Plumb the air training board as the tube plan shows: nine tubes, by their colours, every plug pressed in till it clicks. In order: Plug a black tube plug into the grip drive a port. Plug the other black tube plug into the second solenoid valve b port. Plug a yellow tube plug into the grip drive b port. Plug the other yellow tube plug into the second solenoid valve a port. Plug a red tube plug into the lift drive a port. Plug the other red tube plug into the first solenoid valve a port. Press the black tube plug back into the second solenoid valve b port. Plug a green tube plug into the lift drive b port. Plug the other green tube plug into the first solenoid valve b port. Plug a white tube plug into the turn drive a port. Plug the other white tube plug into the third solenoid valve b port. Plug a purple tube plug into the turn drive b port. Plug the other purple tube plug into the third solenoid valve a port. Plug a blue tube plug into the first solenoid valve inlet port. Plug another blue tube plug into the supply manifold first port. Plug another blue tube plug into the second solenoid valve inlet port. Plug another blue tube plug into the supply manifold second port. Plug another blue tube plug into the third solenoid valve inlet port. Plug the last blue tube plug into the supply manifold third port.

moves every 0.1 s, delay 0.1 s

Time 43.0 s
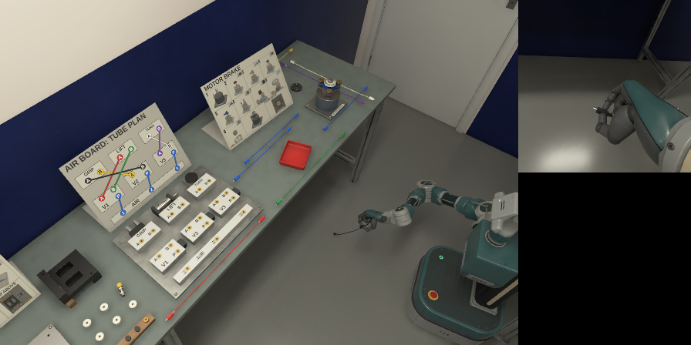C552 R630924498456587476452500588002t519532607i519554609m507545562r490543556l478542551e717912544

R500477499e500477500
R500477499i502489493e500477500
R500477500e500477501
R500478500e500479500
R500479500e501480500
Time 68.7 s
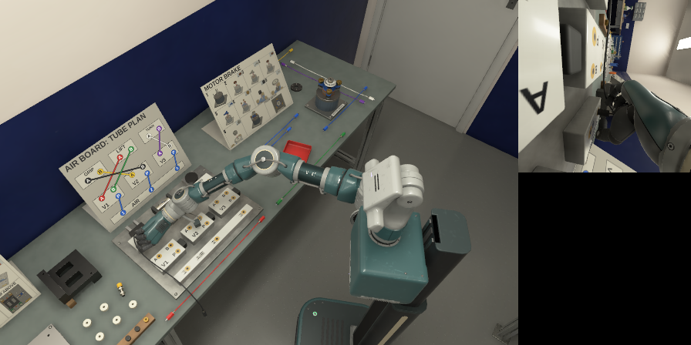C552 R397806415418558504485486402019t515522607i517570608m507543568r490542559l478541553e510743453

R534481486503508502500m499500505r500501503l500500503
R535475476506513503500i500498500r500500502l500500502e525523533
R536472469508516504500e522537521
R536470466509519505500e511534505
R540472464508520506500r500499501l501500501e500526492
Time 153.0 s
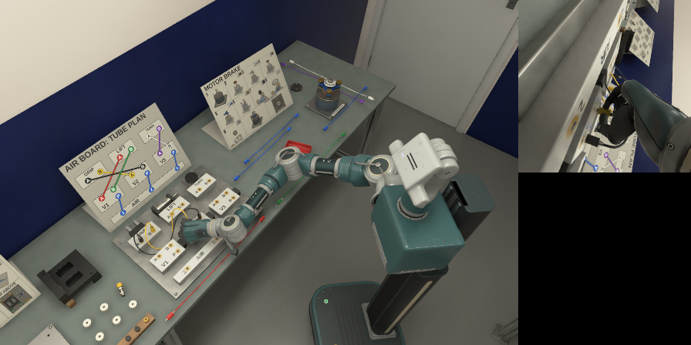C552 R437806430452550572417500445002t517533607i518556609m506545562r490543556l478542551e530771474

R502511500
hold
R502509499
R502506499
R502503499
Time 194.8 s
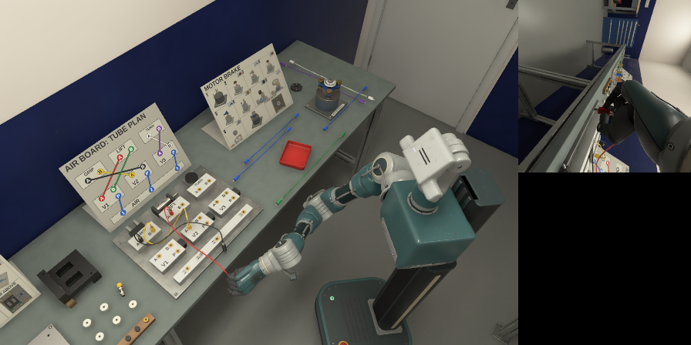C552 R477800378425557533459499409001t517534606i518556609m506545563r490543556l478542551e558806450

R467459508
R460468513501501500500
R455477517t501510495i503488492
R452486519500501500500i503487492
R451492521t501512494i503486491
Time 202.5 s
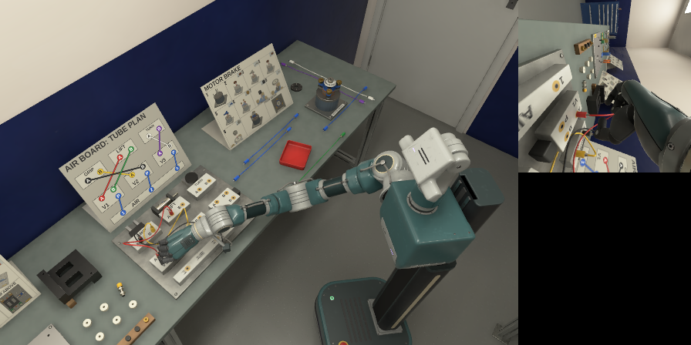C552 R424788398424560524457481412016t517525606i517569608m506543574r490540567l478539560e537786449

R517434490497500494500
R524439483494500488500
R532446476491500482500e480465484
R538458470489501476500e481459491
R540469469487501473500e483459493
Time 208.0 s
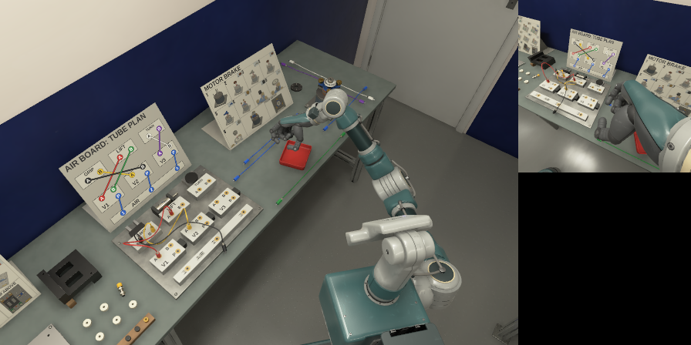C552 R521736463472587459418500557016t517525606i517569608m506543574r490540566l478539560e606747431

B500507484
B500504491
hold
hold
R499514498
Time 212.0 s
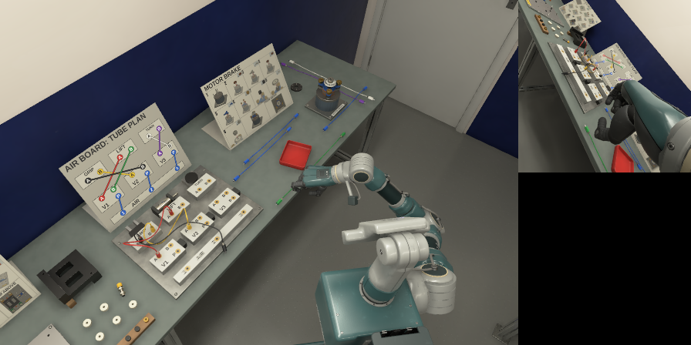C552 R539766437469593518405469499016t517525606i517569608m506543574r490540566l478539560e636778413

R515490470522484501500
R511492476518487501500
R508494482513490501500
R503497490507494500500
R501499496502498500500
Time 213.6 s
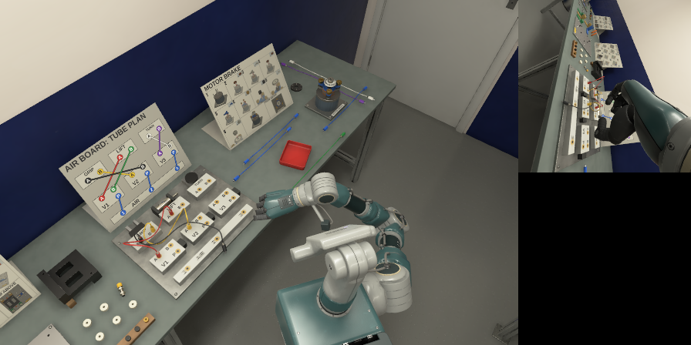C552 R500761412453583531418473449016t517525606i517569608m506543574r490540566l478539560e604778414

B498518520
hold
hold
hold
hold
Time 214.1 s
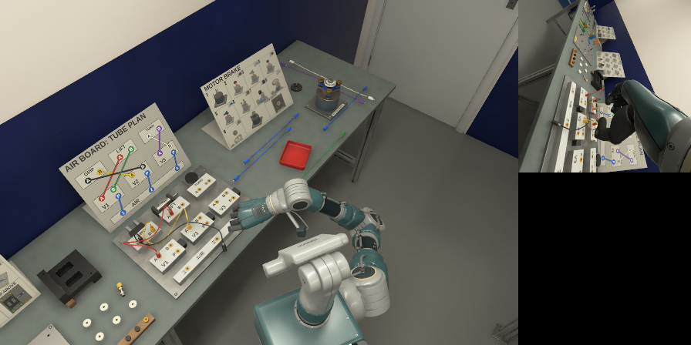C552 R487761405451583528422473444016t517525606i517569608m506543574r490540566l478539560e589778414

hold
hold
hold
hold
R497513500
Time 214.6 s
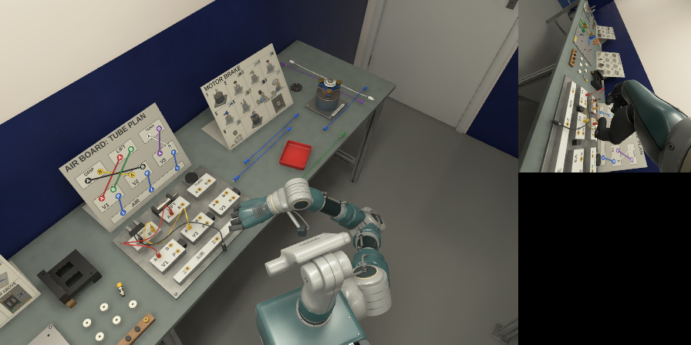C552 R486761405451583528422473444016t517525606i517569608m506543574r490540566l478539560e589779414

R494528502
R492543504
R491549505
R490553505
R490554506
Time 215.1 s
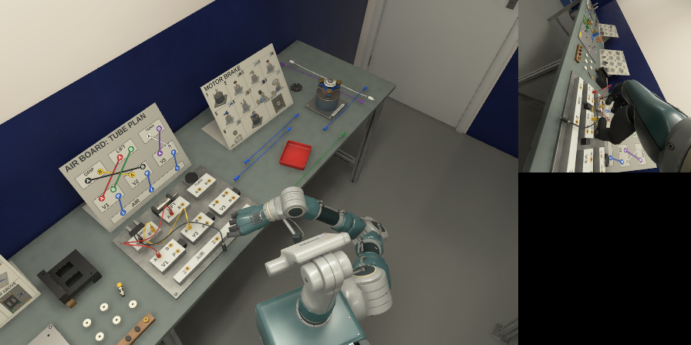C552 R484776407451583527422473444016t517525606i517569608m506543574r490540566l478539560e592786408

R490554506
R491551505
R492542504
R494531502
R496517501
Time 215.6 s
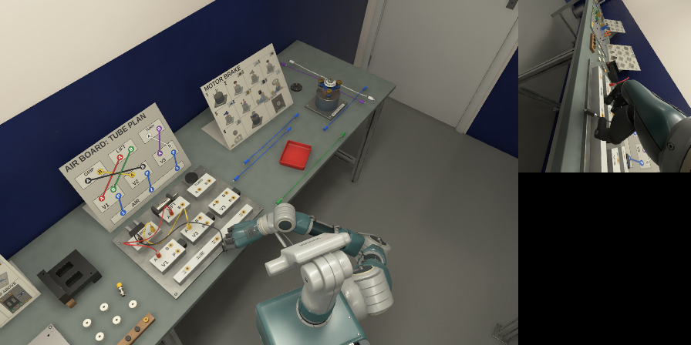C552 R479803410451583527422472444016t517525606i517569608m506543574r490540566l478539560e595796398

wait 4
R500500499
hold
hold
R500500499
hold
hold
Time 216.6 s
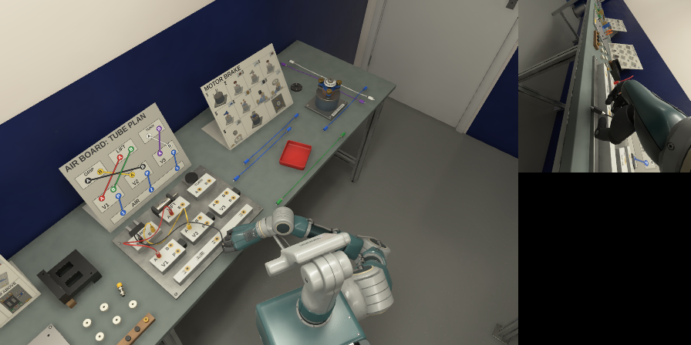C552 R478807411451583527422472444016t517525606i517569608m506543574r490540566l478539560e595797397

hold
R491507499
R482513499499500500500
R479515502
R483514504
R489511505
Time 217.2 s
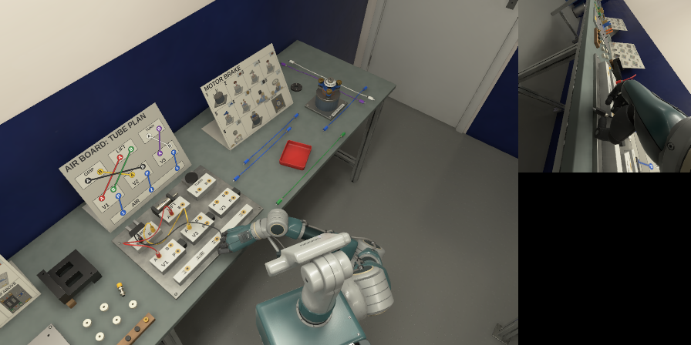C552 R473811411451583527422472444016t517525606i517569608m506543574r490540566l478539560e590799397

R493507503
R496503502
R498502500
hold
hold
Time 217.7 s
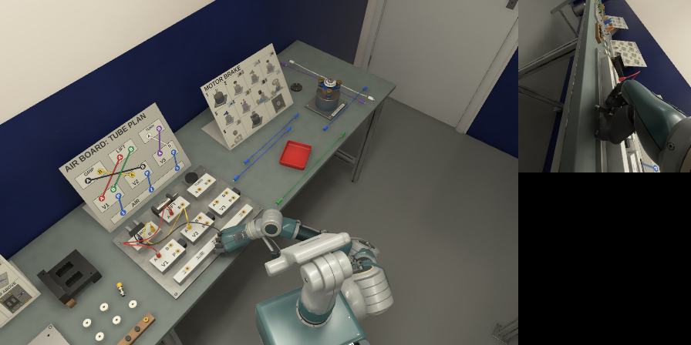C552 R469815413451583527422472444016t517525606i517569608m506543574r490540566l478539560e587800397

hold
Rt501505500i501495500
hold
Ri501494500
Rt500502500i500495500
Ri500495500
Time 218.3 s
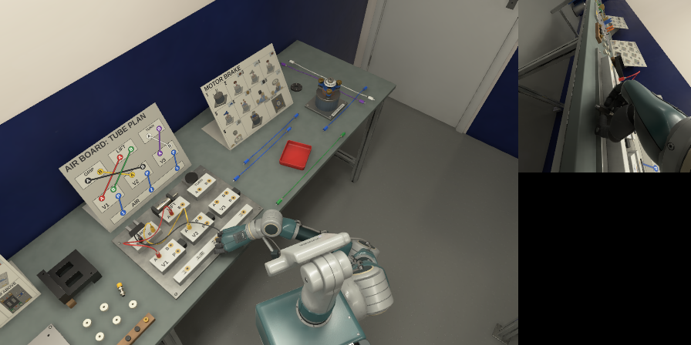C552 R469815413451583527422472444009t518530606i518563608m506543574r490540566l478539560e587800397

Rt500502500i501494500
Rt500503500i501494500
Rt500504500i501494500
Rt500500499i500499499
Rt501505497i501494496m500500499r500500498l501500499
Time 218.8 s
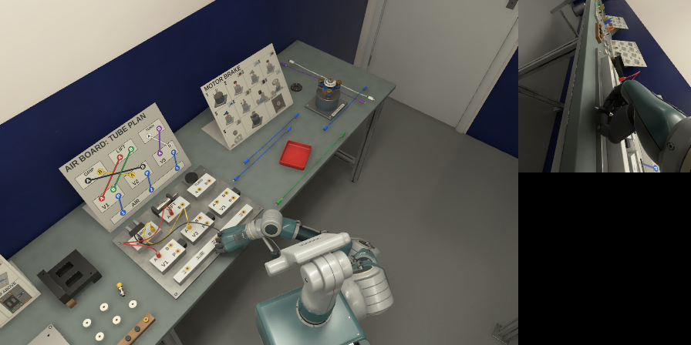C552 R469815413451583527422472444002t517532607i519556609m506543574r490540566l478539560e587800397

Rt501511494i502489492m500500497r500500497l501500497
Rt502515493i503486491r500500497
Rm500500497r500500497l501500497
Rt501515493i503485491m500500497r500500497
R500493498501498500500m500500497r500500497l501500498
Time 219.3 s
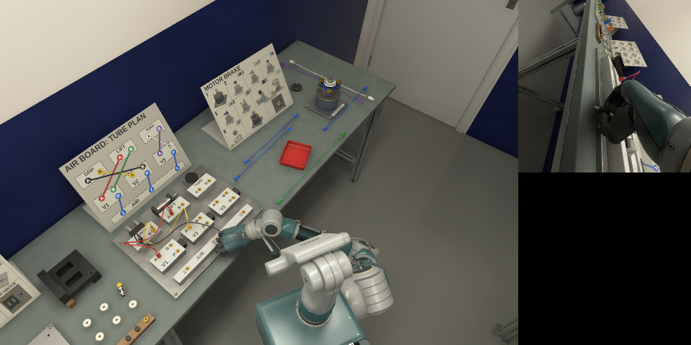C552 R469815413451583527422472444000t518534606i519555608m506543570r490540562l479539556e587800397

R502482497504495501500m500500497r500500497l500500498e500496505
R502471498507492502500
R501466499509489503500t502515492m500500497r500501497l500501498
R497467504511488504500
R491474510511487505500m500500497l500501498
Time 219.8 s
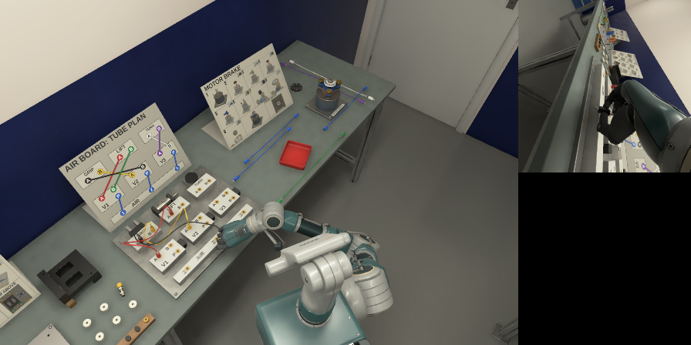C552 R470803413445578529431476432000t517534606i519555608m506543566r490541558l479540553e586796401

R485481515511487505500
R482486519511487504500m500501498r500501499l500501499
R481488520512487504500
R481488521512487504500
R481488521511487504500m500501500r499501499l500501499
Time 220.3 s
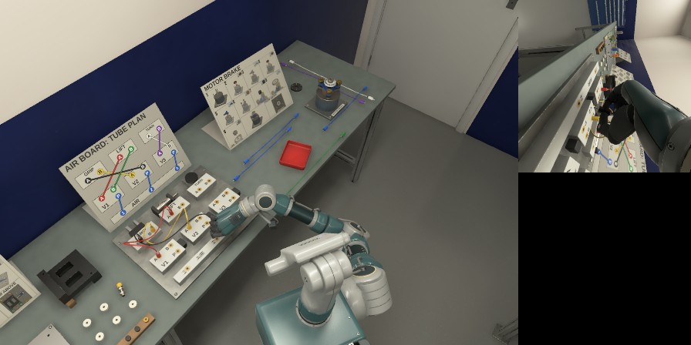C552 R461794423432567529451487414001t517534606i519555608m506544563r490542557l478541551e578790408

R480488521511487504500
R477496522510489504500
R473508524508493503500
R474516522505496502500
R478517517
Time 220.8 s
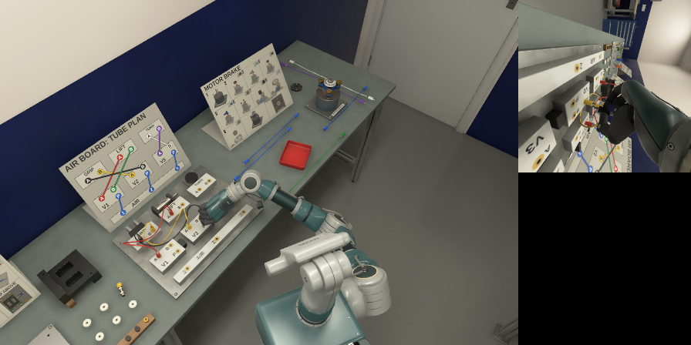C552 R449793435422558526468499405001t517534606i519555608m506545563r490542556l478542551e563784413

R486513510
hold
R499501500
R500500499
hold
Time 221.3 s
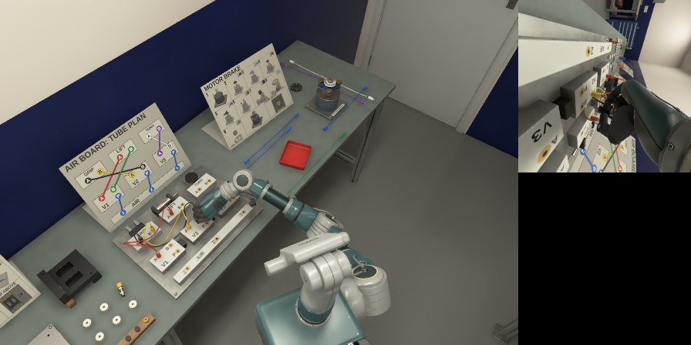C552 R444797439422557526469500405001t517534606i519555608m506545563r490542556l478542551e556784412

hold
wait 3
R497504501497500499500
R495509502495500499500
R494512502494500499500
R495512501495500499500
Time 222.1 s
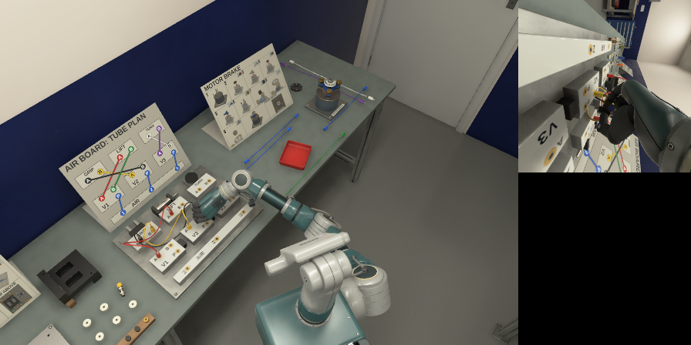C552 R443800440422559523469496405001t517534606i519555608m506545563r490542556l478542551e554783412

R497510500
R499507499
R499506499500500500500
R500505499
R501503498
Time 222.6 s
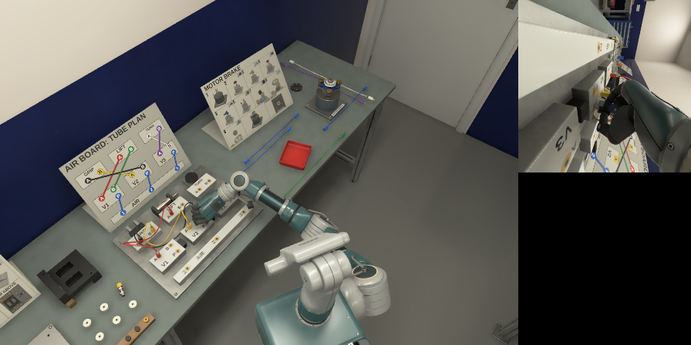C552 R442804441423560521469492405001t517534606i519555608m506545563r490542556l478542551e551784411

R503501498
R504501497
R504502497
R505502497
R505502498
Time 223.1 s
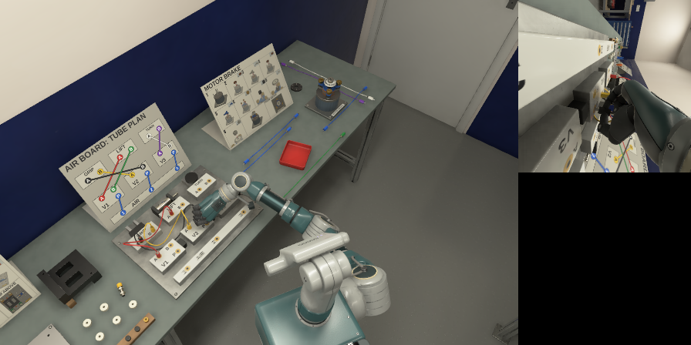C552 R443804440423560521469493405001t516534606i519556608m506545563r490542556l478542551e553785411

R504503498
Rt503516491i503483489r500501500
R503504499
hold
hold
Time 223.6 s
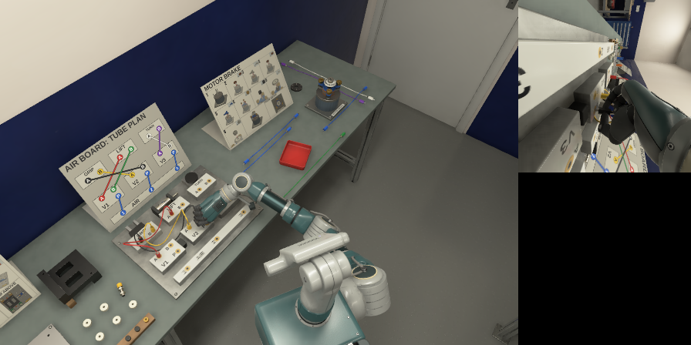C552 R444804440422560520469492405001t515534606i519556609m506545563r490543556l478542550e553785411

R503502500499500500500
R504502500497500500500
R504502500496500500500
R504502500497500500500
R504503500498500500500
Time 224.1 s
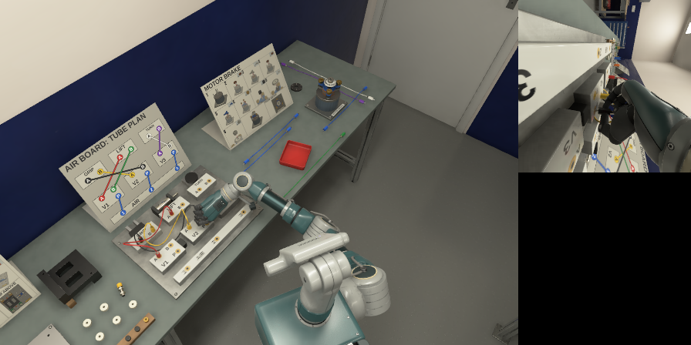C552 R444804440422560518469488406001t515534606i519556609m506545563r490543556l478542550e553786410

R503505500
hold
hold
hold
R503504500498501500500t505519489i504480486
R503504500497501500500t505519488
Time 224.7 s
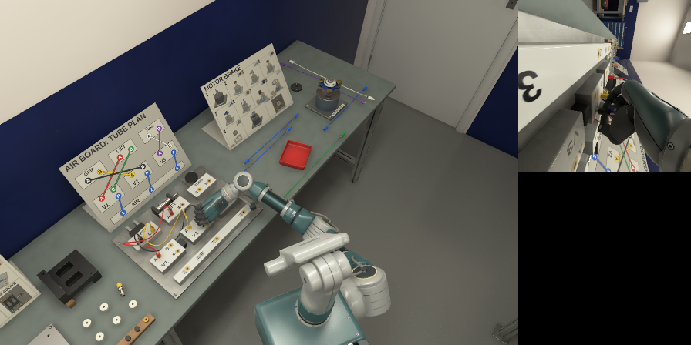C552 R444805440421559517470487406001t515535606i519556609m506545563r490543556l478542550e553786410

R503505500497500500500
R502507500
R502509500499500500500i505479485
R503510499499500500500
R503510499498500499500
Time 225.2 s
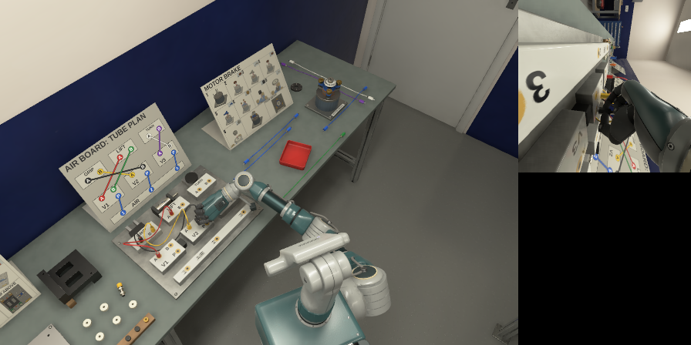C552 R444805440420558515470483406001t515535606i518556609m506545563r490543556l478542550e552786410

R503512499
R502513499
R502513499
hold
hold
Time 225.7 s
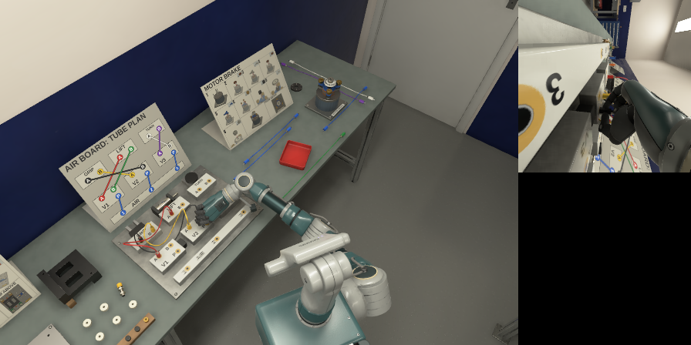C552 R444807440420558514470481407001t514535606i518556609m506545563r490543556l478542550e552787409

R502507499
R502504499
hold
hold
R502504499
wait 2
R501501499t505517491i504482487m500500501r500500501l500500501
R500500499t504507496i502493494m500499505r500500503l501498502
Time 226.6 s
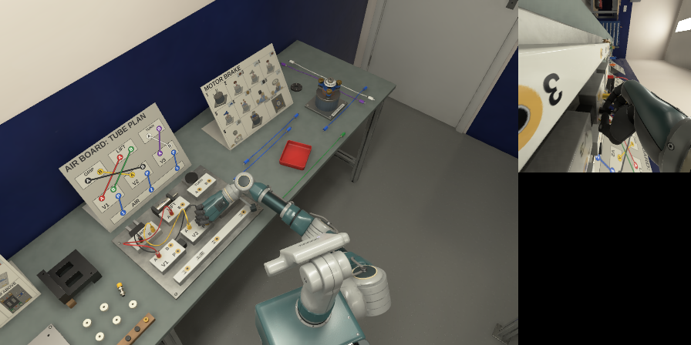C552 R444807440420559514470482407001t515535606i518556609m506545563r490543556l478542550e552787409

R500500499500500500500t502495500i499508497m500498508r500496506l501497505
R500500499t501492501i498513499m500500506r500496506l501498507
Rt501492500i498513500m500500506r500498507l500499506
Rt501493501i499507501m500500502r500501505
Rt501496500i500501500m500500503r500501505
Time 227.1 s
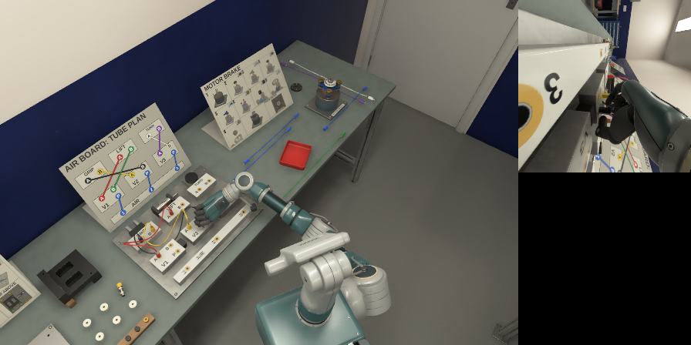C552 R445806440420559514469481407014t517527606i517569608m506544572r490539564l478539558e552787409

R501499498t500498500m500500502r500501504
R512493495
R524483494e527501504
R527464495r500500499e528494509
R521446496r500500498e520486513
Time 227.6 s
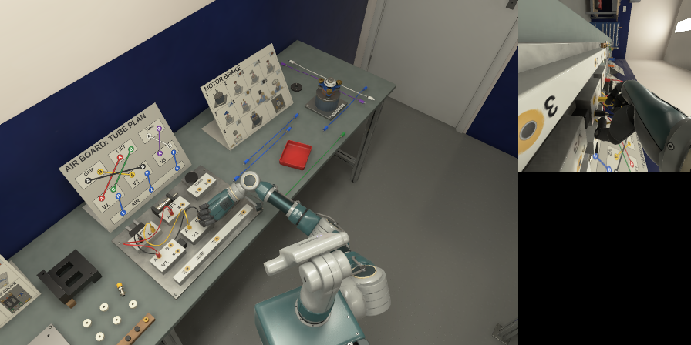C552 R451802439421559515469482407017t517524606i517569608m506544574r490540569l478539559e558788410

R514435496r500500498e511479516
R512431497499500500500e507475517
R516431500497503499500r500500499e509474516
R523435504493506498500e514474515
R535444510487512497500
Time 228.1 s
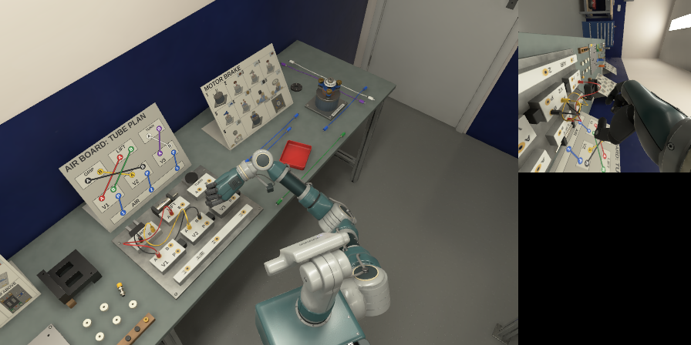C552 R460768439422560515466480408017t517524606i517569608m506544574r490540567l478539559e566778417

R544456516482518495500
R548471520478521494500
R548481521477522494500
R548487522477523494500
R549488522477523494500e543489494
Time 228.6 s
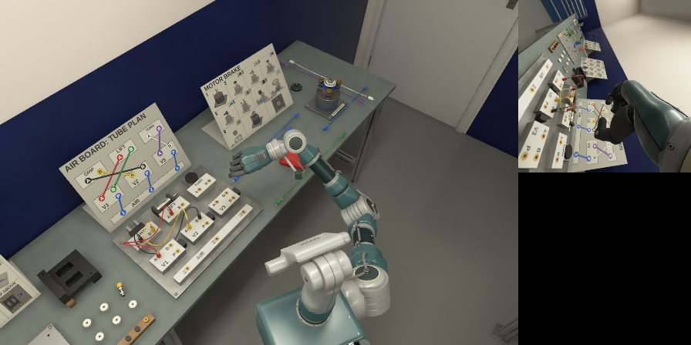C552 R484751448434573516436457436017t517524606i517569608m506544574r490540566l478539559e583770420

R549489523476523494500e541486493
R549488523476523493500e537483493
R548488523477523493500e534482492
R548489523477523493500
R549489523477523494500
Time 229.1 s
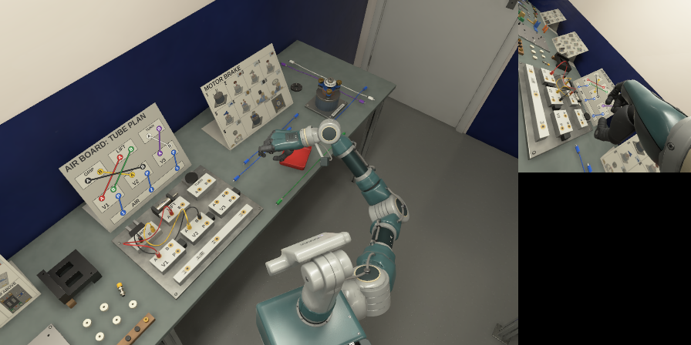C552 R510746461448585507415449489017t517524606i517569608m506544574r490540566l478539559e603762416

R549489523477523493500
R549489523477523493500
R549489523477523493500
R549489523477523493500
R549489523477523493500
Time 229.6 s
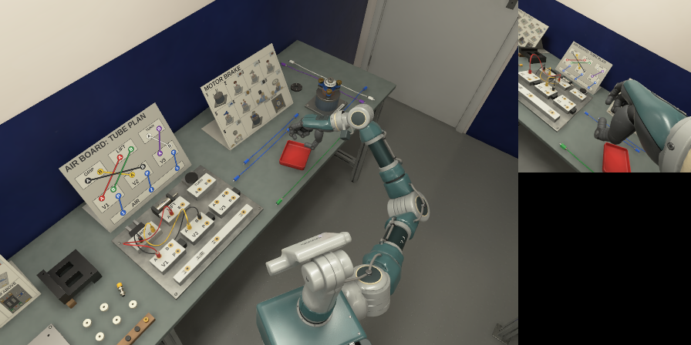C552 R537741473458590489417467544017t517524606i517569608m506544574r490540566l478539559e615752413

R547490523478522494500
R544491521480520494500e500477503
R536493516484516494500
R526494511488512496500
R513496505494506498500
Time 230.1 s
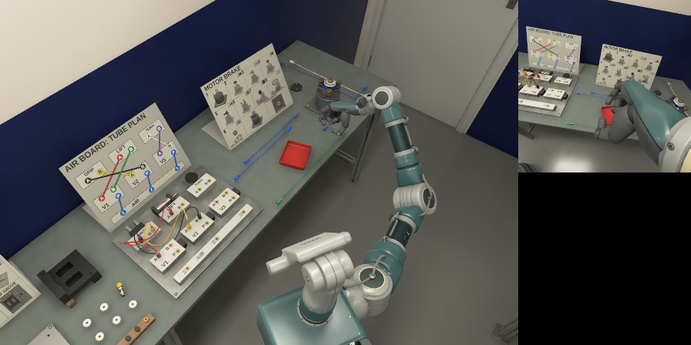C552 R560736483460587471436496577017t517524606i517569608m506544574r490540566l478539559e616741414

R503498501498502499500
hold
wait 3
R499499498
hold
hold
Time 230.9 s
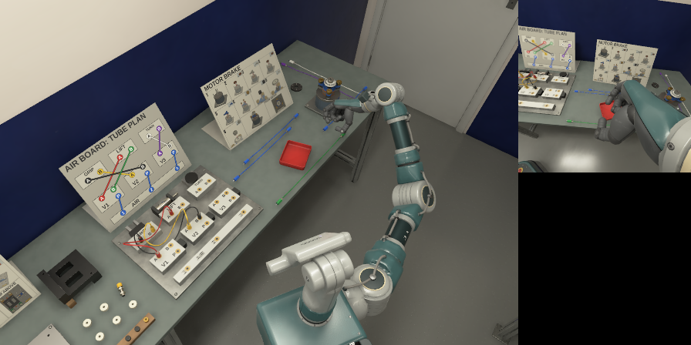C552 R561736485460586469439500579017t517524606i517569608m506544574r490540566l478539559e615739415

R499499498
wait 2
B497500505
B489501518
B477502537
B466503554
B461503562
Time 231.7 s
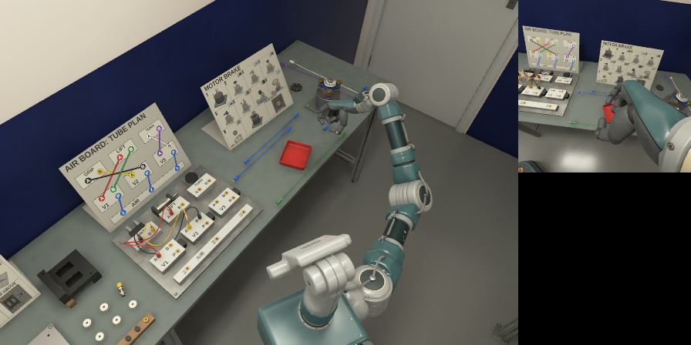C552 R554736482461586467435500576017t517524606i517569608m506544574r490540566l478539559e612739414

B462504561
B468503552
B477502537
B489501518
hold
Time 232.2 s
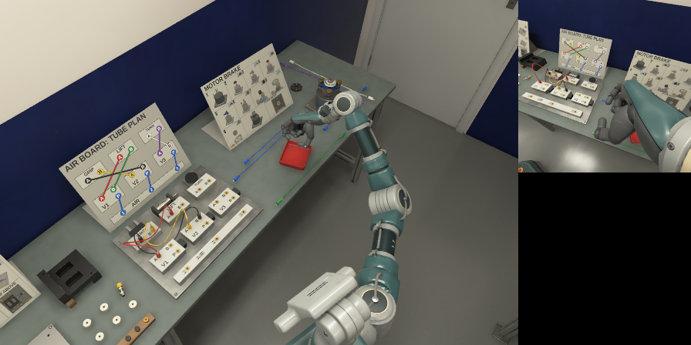C552 R527736464469587461422500562017t517524606i517569608m506544574r490540566l478539559e596739410

hold
hold
hold
hold
hold
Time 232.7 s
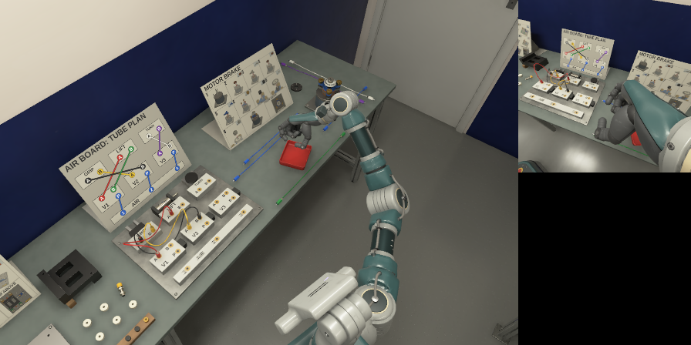C552 R526736465469586460421500562017t517524606i517569608m506544574r490540566l478539559e596739410

hold
hold
R500514498
R500529498
R500544498
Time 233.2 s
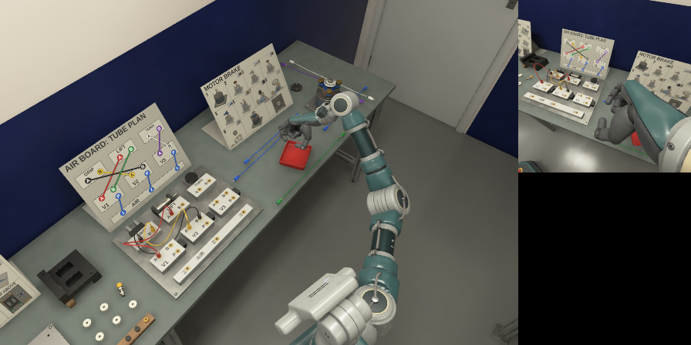C552 R526737464469587461421500562017t517524606i517569608m506544574r490540566l478539559e597740410

R500551498
R500556498
R500557498
R500557497e512518491
R500557497e509517492
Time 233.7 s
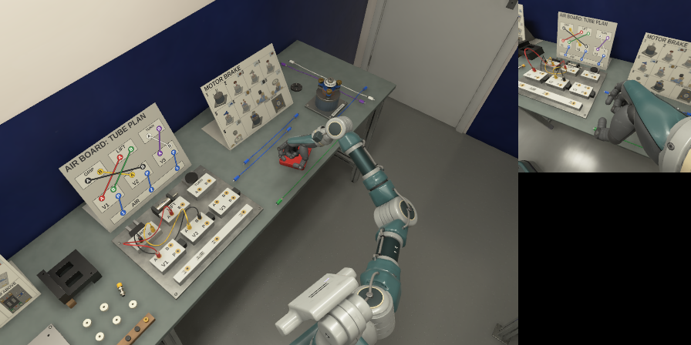C552 R526764464469586460421500562017t517524606i517569608m506544574r490540566l478539559e604752406

R500557498e505518493
R499557498e501519494
R499556498
R500553498501500499500
R500545498
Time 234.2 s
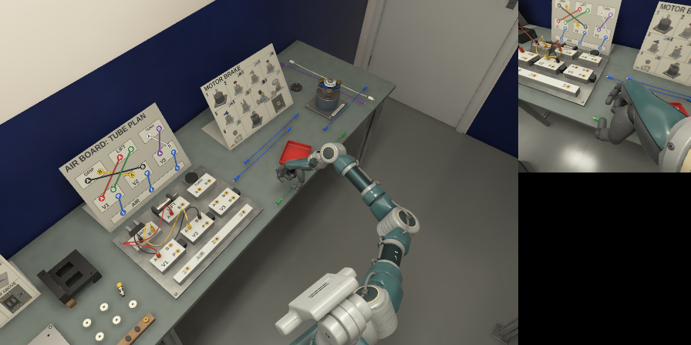C552 R526794464469586460421500561017t517524606i517569608m506544574r490540566l478539559e607761402

R500534498
R500518498
hold
hold
hold
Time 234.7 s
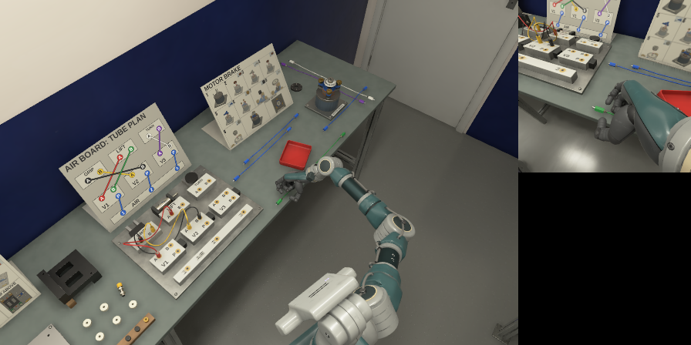C552 R526809464469587461421500561017t517524606i517569608m506544574r490540566l478539559e605766400

R500499499
hold
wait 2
R491508499
R483518499500501500500
R483524499
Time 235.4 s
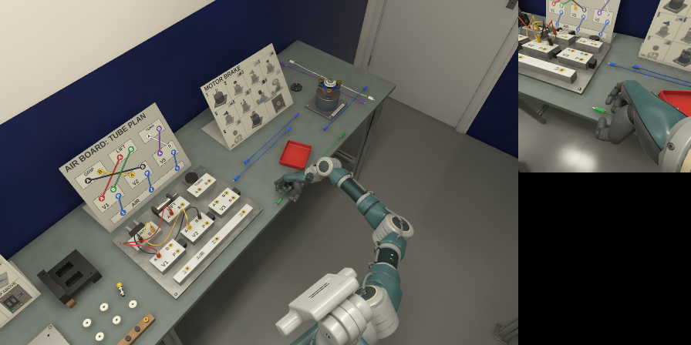C552 R524811464469587461421500561017t517524606i517569608m506544574r490540566l478539559e604767400

R490523499
R496518498
R500513498
R500507499
hold
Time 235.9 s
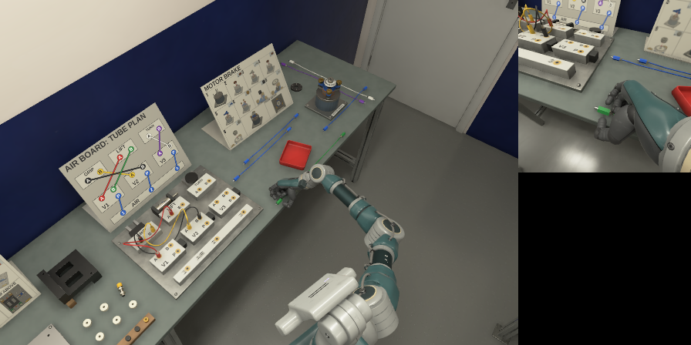C552 R520820464469586461422500562017t518524606i517569607m506544574r490540566l478539559e599772400

R500504498
hold
Rt499502501i500498501
Rt499504501i500496501
hold
Rt499504500i500495500
